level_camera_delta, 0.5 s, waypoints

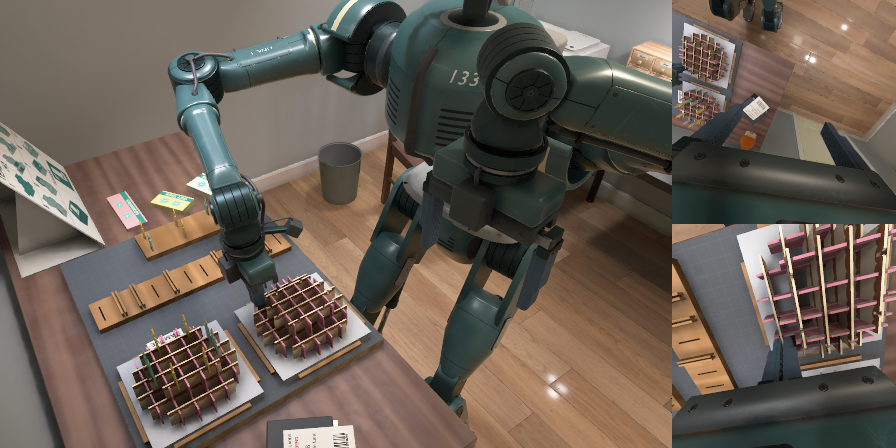R -135 704 648, 7 100 5, 57 0 -82, 1. L 146 389 404, 0 100 0, 69 0 -73, 110. Base. Camera 771, 0 64 77, 100 0 0

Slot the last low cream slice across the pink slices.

R500506500499500501499 B500500500
